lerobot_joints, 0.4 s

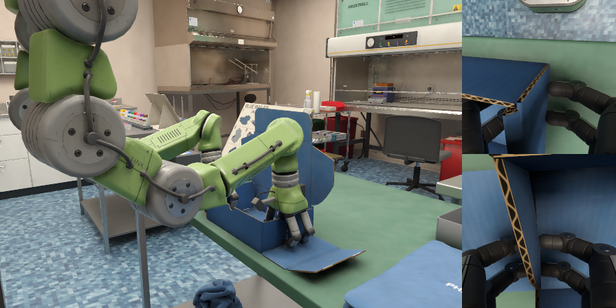R joints -11 -8 46 67 135 124 58, 509 -116 0, 9 0 -100, 1 100 0, 0, tips 18 -8 129, 18 7 129, -18 6 129, -18 -9 130. L joints -3 -13 42 79 146 135 48, 460 112 6, 1 -26 -97, -1 97 -26, 15, tips 19 15 127, 18 -16 128, -18 -16 128, -18 15 125. Torso joints 745. Base. Camera -12 -693 383, 52 83 -21, 84 -54 -1
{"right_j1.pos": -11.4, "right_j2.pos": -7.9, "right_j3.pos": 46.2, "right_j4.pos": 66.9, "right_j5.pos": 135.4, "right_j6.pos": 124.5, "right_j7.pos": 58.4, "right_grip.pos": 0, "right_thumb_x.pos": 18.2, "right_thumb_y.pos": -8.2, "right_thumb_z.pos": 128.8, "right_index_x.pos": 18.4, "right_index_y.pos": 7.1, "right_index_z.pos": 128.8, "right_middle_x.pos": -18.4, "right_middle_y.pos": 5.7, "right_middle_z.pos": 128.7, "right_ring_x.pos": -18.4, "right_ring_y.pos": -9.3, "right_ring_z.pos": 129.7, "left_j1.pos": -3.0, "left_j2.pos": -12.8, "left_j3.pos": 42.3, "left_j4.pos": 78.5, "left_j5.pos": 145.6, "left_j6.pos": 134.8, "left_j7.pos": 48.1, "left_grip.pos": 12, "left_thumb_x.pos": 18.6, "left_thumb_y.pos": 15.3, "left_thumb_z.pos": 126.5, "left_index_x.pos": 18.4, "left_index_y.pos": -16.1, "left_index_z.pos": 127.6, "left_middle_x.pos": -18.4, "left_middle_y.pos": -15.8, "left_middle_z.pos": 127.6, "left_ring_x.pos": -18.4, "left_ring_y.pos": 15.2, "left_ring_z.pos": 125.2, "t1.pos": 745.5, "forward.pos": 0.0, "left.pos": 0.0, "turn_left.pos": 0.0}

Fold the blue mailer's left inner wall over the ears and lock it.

{"right_j1.pos": -11.4, "right_j2.pos": -7.9, "right_j3.pos": 45.4, "right_j4.pos": 66.9, "right_j5.pos": 136.0, "right_j6.pos": 123.5, "right_j7.pos": 59.1, "right_grip.pos": 8, "right_thumb_x.pos": 18.2, "right_thumb_y.pos": -15.1, "right_thumb_z.pos": 129.4, "right_index_x.pos": 18.4, "right_index_y.pos": 13.6, "right_index_z.pos": 129.4, "right_middle_x.pos": -18.4, "right_middle_y.pos": 12.7, "right_middle_z.pos": 129.3, "right_ring_x.pos": -18.4, "right_ring_y.pos": -15.5, "right_ring_z.pos": 129.9, "left_j1.pos": -2.6, "left_j2.pos": -12.8, "left_j3.pos": 42.1, "left_j4.pos": 78.4, "left_j5.pos": 146.2, "left_j6.pos": 134.9, "left_j7.pos": 47.7, "left_grip.pos": 12, "left_thumb_x.pos": 18.6, "left_thumb_y.pos": 17.7, "left_thumb_z.pos": 127.1, "left_index_x.pos": 18.4, "left_index_y.pos": -13.6, "left_index_z.pos": 125.5, "left_middle_x.pos": -18.4, "left_middle_y.pos": -12.2, "left_middle_z.pos": 125.5, "left_ring_x.pos": -18.4, "left_ring_y.pos": 12.5, "left_ring_z.pos": 125.9, "t1.pos": 745.0, "forward.pos": 0.1, "left.pos": -0.1, "turn_left.pos": 0.0}
